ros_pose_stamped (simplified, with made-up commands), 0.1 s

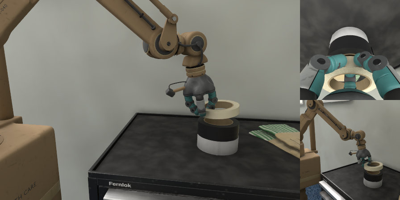R 602 331 140, 20 12 -97, -1 99 12, 18, tips 0 -17 116, 16 9 119, -20 11 119. Camera 567 -417 350, -18 96 -24, 98 18 0
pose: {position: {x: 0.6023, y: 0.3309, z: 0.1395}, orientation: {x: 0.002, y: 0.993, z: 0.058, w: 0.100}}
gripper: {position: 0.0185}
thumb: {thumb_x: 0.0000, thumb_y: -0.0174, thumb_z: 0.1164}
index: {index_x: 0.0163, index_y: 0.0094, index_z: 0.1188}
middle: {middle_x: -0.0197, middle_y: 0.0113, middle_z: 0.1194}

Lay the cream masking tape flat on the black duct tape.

pose: {position: {x: 0.6030, y: 0.3316, z: 0.1365}, orientation: {x: 0.002, y: 0.994, z: 0.053, w: 0.093}}
gripper: {position: 0.0037}
thumb: {thumb_x: -0.0010, thumb_y: -0.0053, thumb_z: 0.1082}
index: {index_x: -0.0107, index_y: -0.0016, index_z: 0.0838}
middle: {middle_x: 0.0103, middle_y: -0.0046, middle_z: 0.0825}
